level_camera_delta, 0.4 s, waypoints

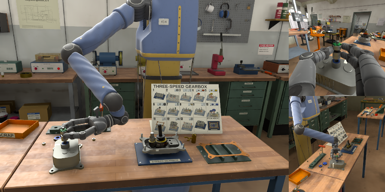R -314 434 809, -80 4 -60, -60 0 80, 19, tips 0 -21 176, 15 21 178, -15 21 178. Base. Camera 552, 1 31 95, 100 -2 0

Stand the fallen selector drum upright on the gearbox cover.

R500511501500500500485t500516494i500484494m500485494 B500500500
